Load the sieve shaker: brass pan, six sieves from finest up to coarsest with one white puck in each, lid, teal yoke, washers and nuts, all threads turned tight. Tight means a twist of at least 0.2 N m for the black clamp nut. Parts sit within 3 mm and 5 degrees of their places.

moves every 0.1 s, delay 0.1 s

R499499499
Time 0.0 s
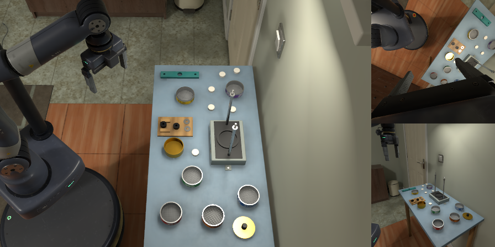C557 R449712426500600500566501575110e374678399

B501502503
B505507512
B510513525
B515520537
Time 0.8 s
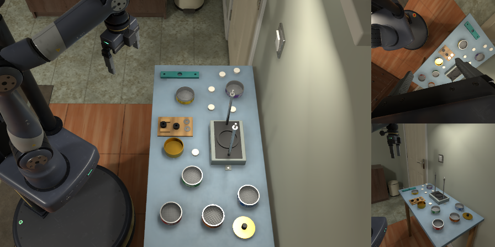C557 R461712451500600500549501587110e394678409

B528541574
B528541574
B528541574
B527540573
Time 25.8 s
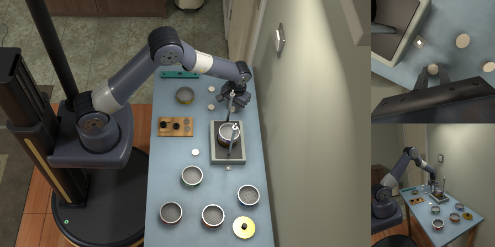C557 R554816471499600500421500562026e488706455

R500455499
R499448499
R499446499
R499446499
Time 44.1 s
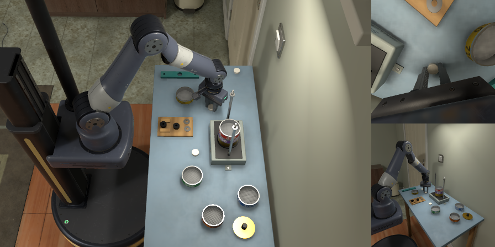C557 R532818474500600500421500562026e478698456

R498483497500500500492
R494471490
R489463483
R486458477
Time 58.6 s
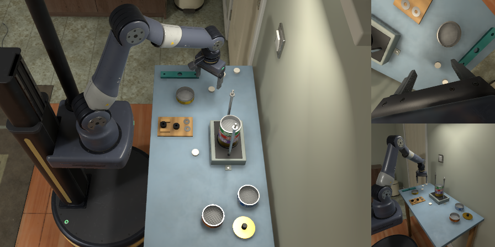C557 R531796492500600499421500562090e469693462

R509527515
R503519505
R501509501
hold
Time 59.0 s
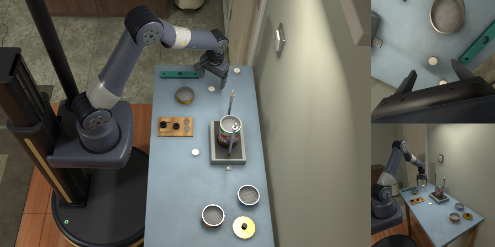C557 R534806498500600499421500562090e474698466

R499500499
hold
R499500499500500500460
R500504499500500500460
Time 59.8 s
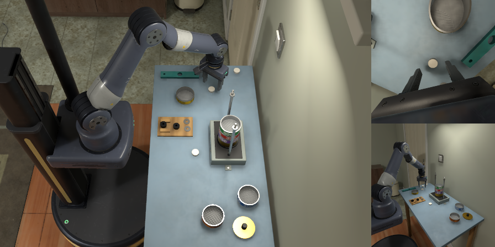C557 R534813498500600500421500562054e478702468

R499512499
hold
hold
R500499500
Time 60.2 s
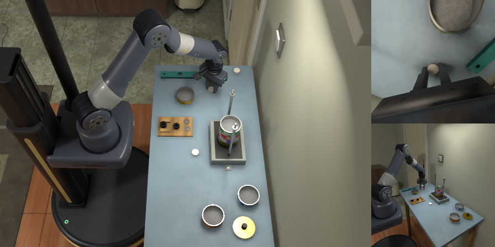C557 R534818498500600500421500562027e479703468

hold
R499498499
R499491498
R498482495
R495472485
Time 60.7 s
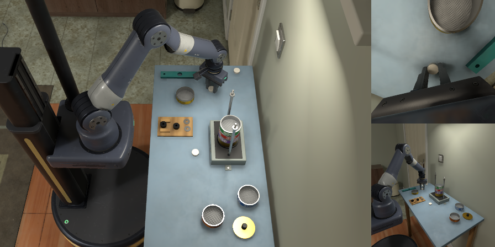C557 R534816498500600500421500562026e477701467

R490466474
R487464466
R486466463
R486466460499500500500
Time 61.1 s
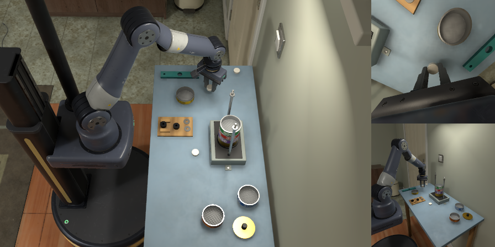C557 R530802486500600501421500562026e467691457

R486466459
R486466460
R486467461
R486466460
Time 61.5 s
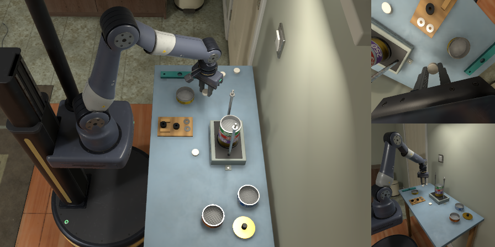C557 R524787469500600500421500562026e453683446

R488467460
R495468459
R505471458
R521480460
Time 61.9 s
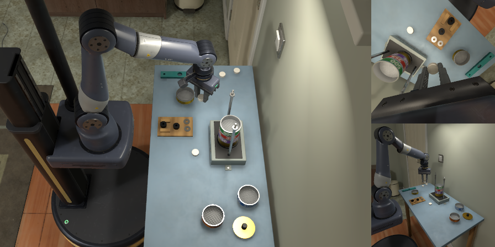C557 R520772451500600500421500562026e444680440

R534488465
R542495469
R544501474
R537511480
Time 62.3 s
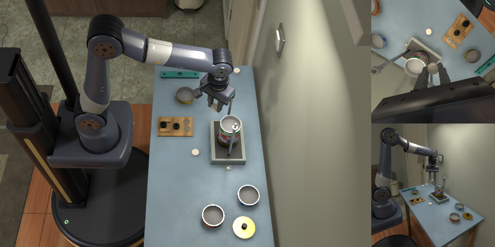C557 R535768436500600500421500562026e458684437

R527522485
R514532492
R504536498
R500528500
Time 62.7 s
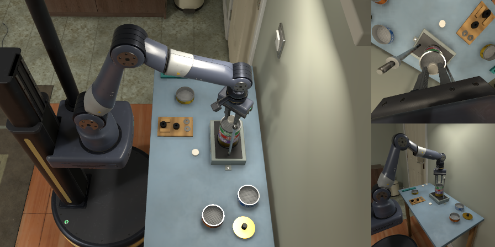C557 R545779431500600500421500562026e468689436

R499516500
hold
R499501500
hold
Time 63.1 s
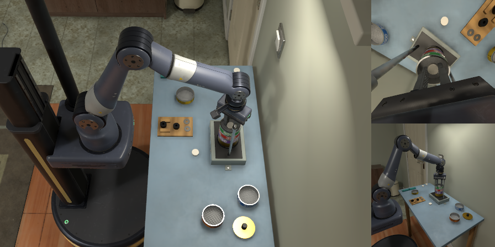C557 R545785431500600500421500562026e470690436

hold
R499499499500500500514
hold
hold
hold
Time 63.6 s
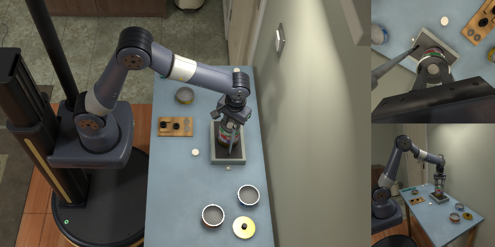C557 R545785431500600500421500562040e470690435

R499498500
R499492500
R499483500
R497470502
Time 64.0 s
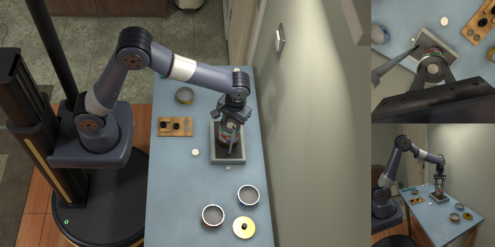C557 R545783431500600500421500562040e468689436

R493462505
R483467514
R474479522
R466489530
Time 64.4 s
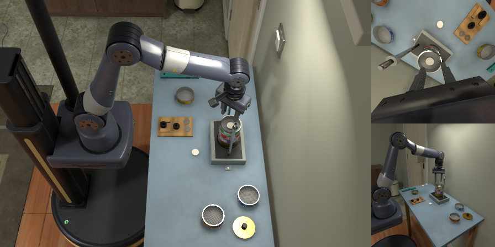C557 R540769436500600500421500562040e458684438

R462497533
R461501534
R462503535
R465508538
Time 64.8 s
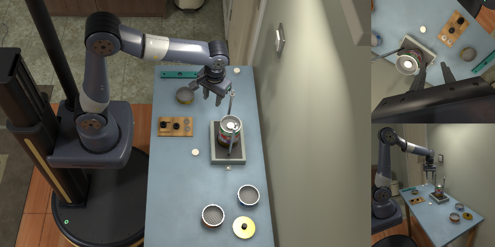C557 R524768450500600499421501562040e444680441

R470513539
R476519540
R480524540
R484529540
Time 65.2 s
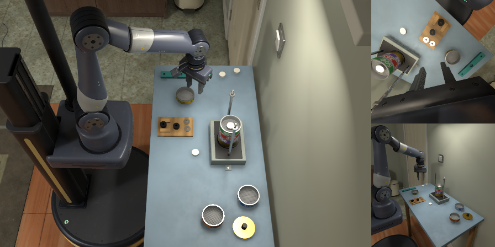C557 R512775468500600499421501562040e441679444

R488531539
R490533536
R492533529
R495527517
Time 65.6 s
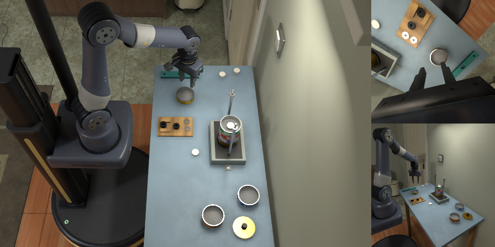C557 R506789485500600499421501562040e448682452

R498520507
R500510500
R500503499
hold
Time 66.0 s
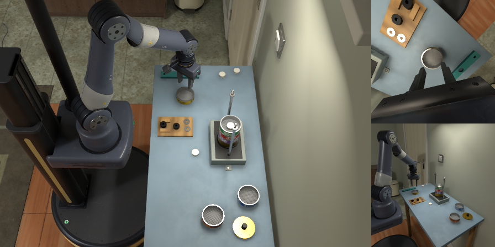C557 R506797488500600499421500562040e451683455

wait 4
R500499498
hold
hold
hold
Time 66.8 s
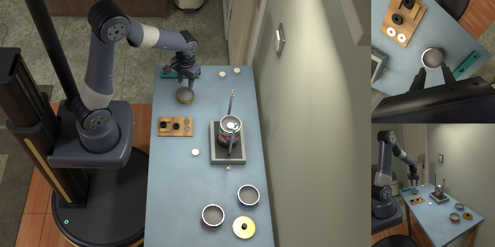C557 R506797488500600500421500562040e451683455

R499504499500500500540
R499508499500500500540
R500509499500500500540
R500510499500500500537
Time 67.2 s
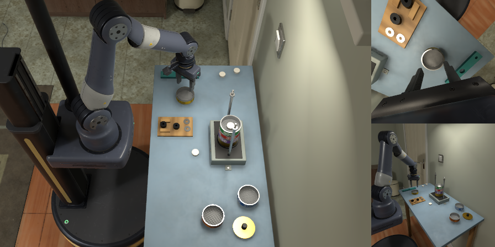C557 R506799488500600499421500562062e453684456

R500511499
R499510499
R499511499
R499511499
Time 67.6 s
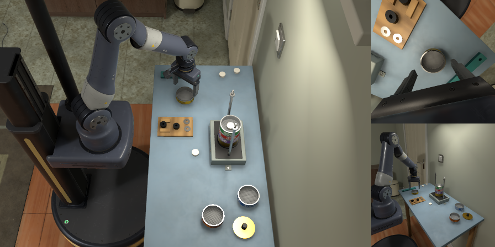C557 R506805487500600499421500562090e456686457

R500510499
R500511499501500500500
R500514499
R500517499
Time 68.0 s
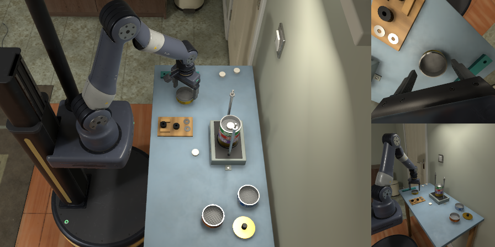C557 R506810487500600500421500562090e459687459

R500516499
R499512499
R499506499
hold
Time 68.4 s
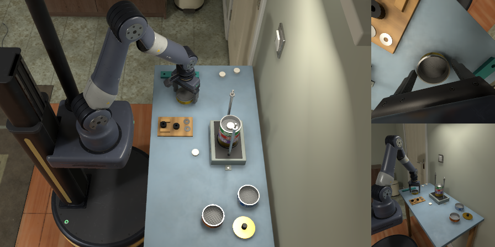C557 R506816487500600500421500562090e462690461

hold
R499500499500500500476
hold
hold
R500499500
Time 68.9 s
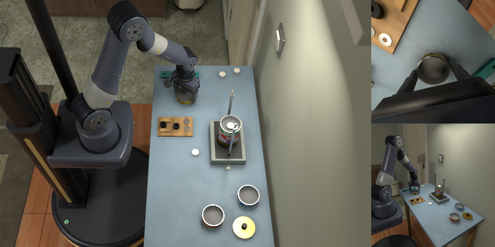C557 R506816487500600500421500562075e463690461

hold
hold
R500498499
R500491498
R501481494
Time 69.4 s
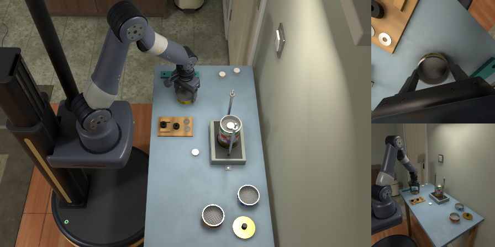C557 R506815487500600500421500562075e462689461

R504471483
R508465471
R511464463
R512464458
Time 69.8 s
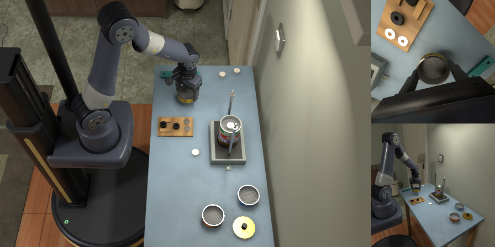C557 R509802478500600501421500562075e453684451

R512466457
R513466457
R513466457
R513466458
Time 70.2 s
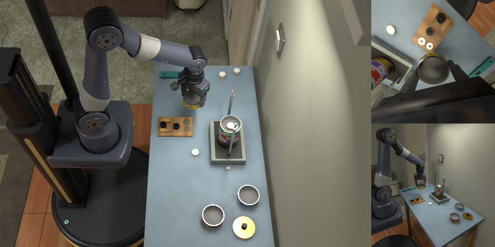C557 R514787460500600501421499562075e446680443

R514466457
R517468458
R527473462
R538481467
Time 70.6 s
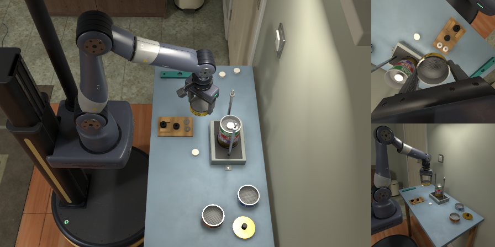C557 R521773442500600501421499562075e446680438

R546491475
R548498482499500499500
R538505489
R526509493
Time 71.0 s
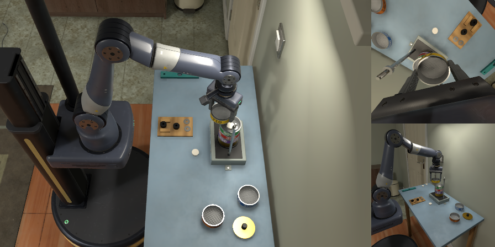C557 R541770432500600500421500562075e462686436

R512513497
R503514499
R499508500
R498502500
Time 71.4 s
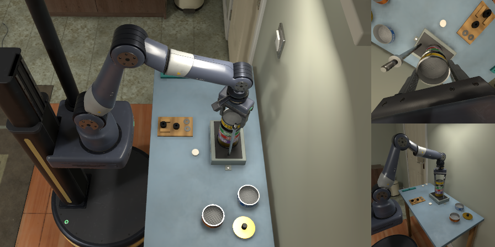C557 R546775431500600500421500562075e466688436

hold
hold
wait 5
R499500500
R499501500
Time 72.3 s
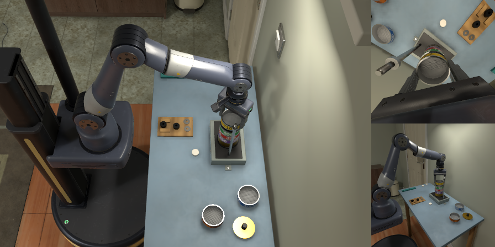C557 R545776431500600500421500562075e466688436

R499502499
R499503499
R499504500
R499504500
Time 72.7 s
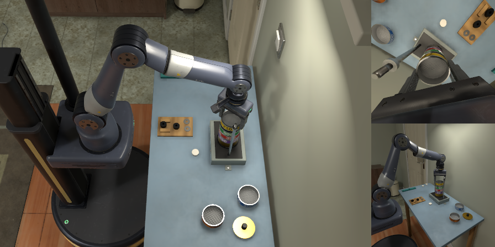C557 R545777431500600500421500562075e467688436

R499504500
R499504499
R499503499
hold
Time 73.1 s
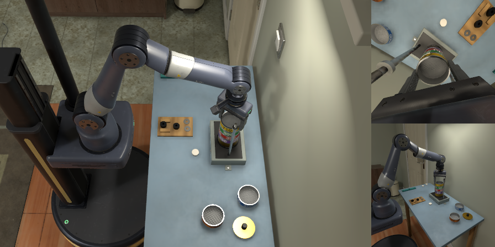C557 R545779431500600500421500562075e467689436

hold
R499501500500500500516
hold
hold
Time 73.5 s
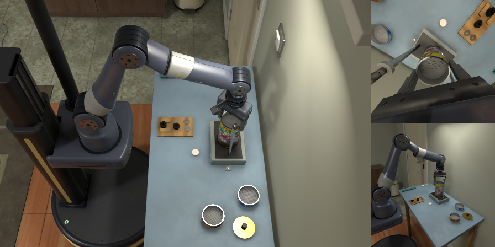C557 R545779431500600500421500562089e467689436

hold
R499494499
R499486499
R498474500
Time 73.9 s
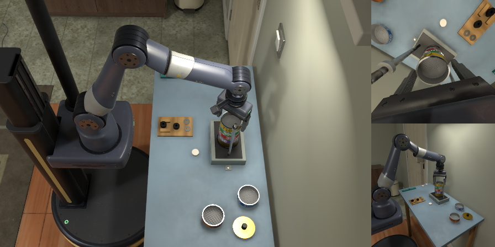C557 R545777431500600500421500562091e466688436

R494463500
R483463500500501500500
R467475500500503500500
R458494498500504500500
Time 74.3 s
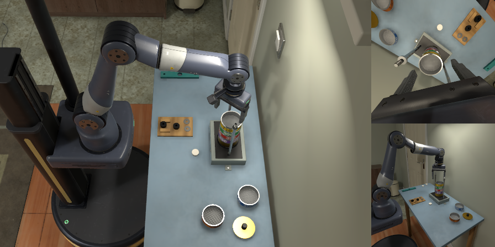C557 R537763431500600500423500563091e456683436

R458514495500504500500
R466531492500504500500
R474544489500504501500
R481549488500504501500
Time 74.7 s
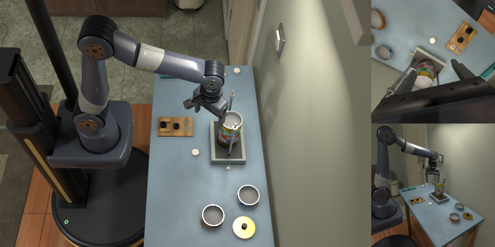C557 R522775428500600500427500568091e447681436

R484550488500504500500
R485550487500504500500
R486549489500504500500
R489542492
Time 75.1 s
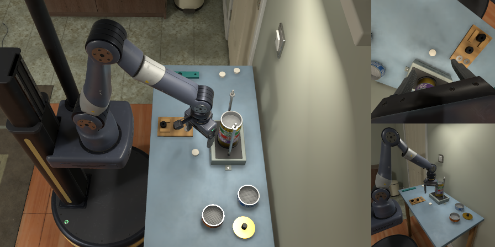C557 R516798423500600500431500572091e454683433

R494530496500501500500
R498516499
R499506499
hold
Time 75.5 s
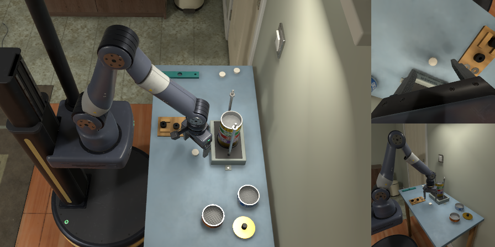C557 R514807422500600500432500573091e460685432

R500499500
hold
hold
R499505500500500500460
R499512499500500500460
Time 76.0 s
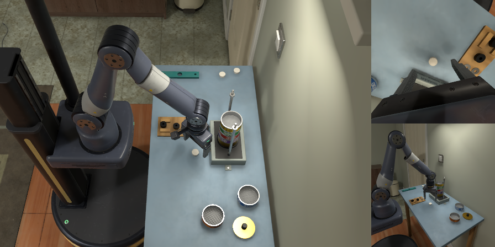C557 R514808422500600500432500573090e460685432

R500520499500500500460
R500524500500500500460
R500520500500500499460
R499512500500500499460
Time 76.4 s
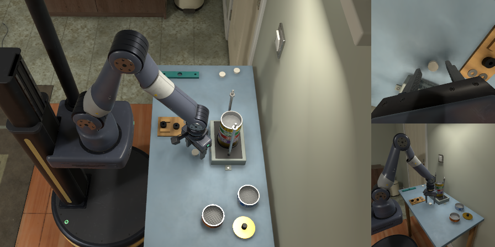C557 R515817422500600500432500573054e467689430

R499505500500500500464
hold
hold
hold
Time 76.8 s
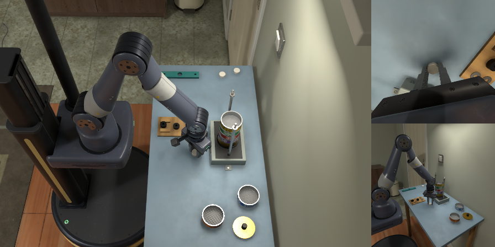C557 R514818422500600500432500573026e468690430

hold
R499498499
R499492499
R500484500
R500470500
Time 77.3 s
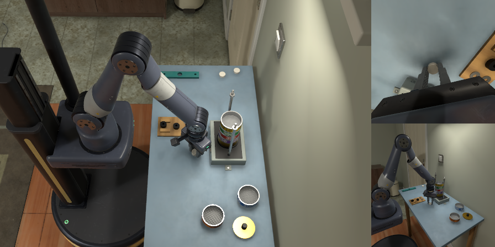C557 R514816422500600500432500573026e466688431

R500458500
R500451500
R501450500
R506451502500499500500
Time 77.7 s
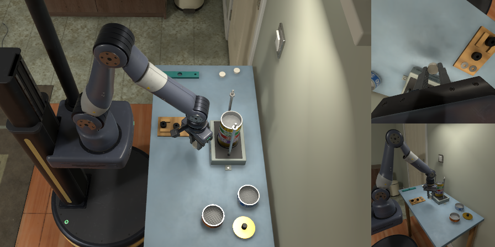C557 R515797422500600500432500573026e451682433

R512451504500498500500
R520456506500497501500
R528461508500496501500
R535468510500495500500
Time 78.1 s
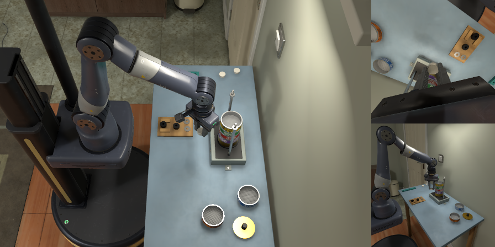C557 R521777424500600500429500571026e448681435

R539473512500494500500
R540478512501494500500
R537484511501495500500
R528498508500496499500
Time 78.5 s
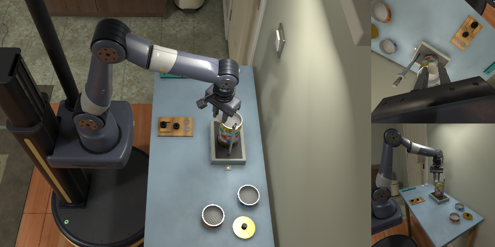C557 R538765429500600500423500564026e459685435

R518514505500497499500
R508526503
R502532501
R499526499
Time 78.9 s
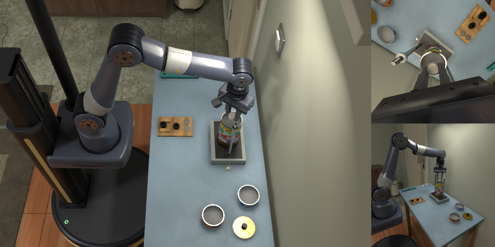C557 R545773431500600500421500562026e466688436

R499514499
hold
R499501500
hold
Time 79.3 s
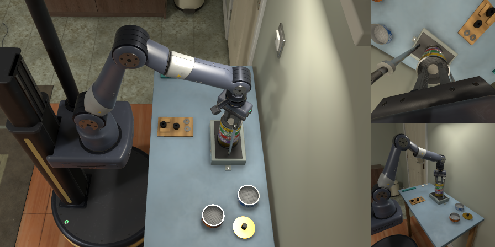C557 R545779431500600500421500562026e467689436

hold
R499499499500500500514
hold
hold
hold
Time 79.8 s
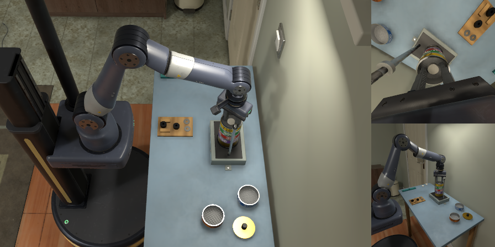C557 R545779431500600500421500562040e467689436

R500498500
R500491500
R499482500
R495469498
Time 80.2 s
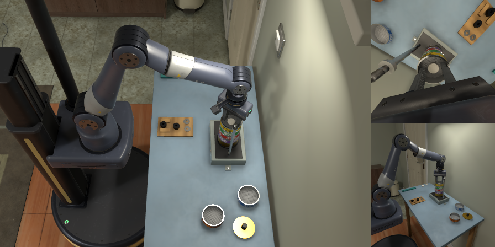C557 R545776431500600500421500562040e466688436

R490461495
R478468489
R465481483
R456492477
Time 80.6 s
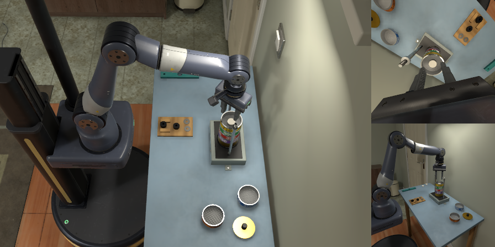C557 R538763428500600500421500562040e454683435

R457500473
R469507468
R485513464
R508518464
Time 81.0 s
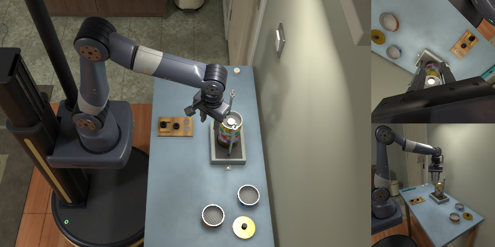C557 R523764415501600501421500562040e445680432

R525522464
R533524465
R535524466
R536524467
